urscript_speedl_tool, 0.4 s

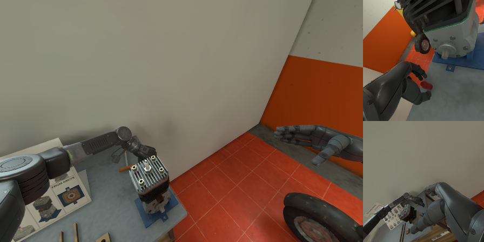R 303 269 252, -97 17 -14, -14 6 99, 96, tips 15 -12 123, 21 106 124, 4 106 125, -13 107 122, -28 104 102. L -159 605 406, 0 100 -1, -100 0 8, 38, tips 15 -21 124, 24 -73 125, 6 -74 125, -10 -40 66, -21 -39 59. Base. Camera 639, 0 61 79, 100 0 0

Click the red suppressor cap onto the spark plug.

speedl(in_tool([0.000, 0.000, 0.000, 0.00, 0.00, 0.00]), a=5) # right
rq_move(0) # right
set_thumb([0.000, 0.000, 0.000]) # right
set_index([0.000, 0.000, 0.000]) # right
set_middle([0.000, 0.000, 0.000]) # right
set_ring([0.000, 0.000, 0.000]) # right
set_little([0.000, 0.000, 0.000]) # right
speedl(in_tool([0.001, 0.000, 0.004, 0.00, 0.00, 0.00]), a=5) # left
rq_move(181) # left
set_thumb([0.000, -0.013, 0.000]) # left
set_index([0.000, 0.013, 0.000]) # left
set_middle([0.000, 0.011, 0.001]) # left
set_ring([0.000, 0.000, 0.000]) # left
set_little([0.000, 0.000, 0.000]) # left
set_base([0.000, 0.000, 0.000])
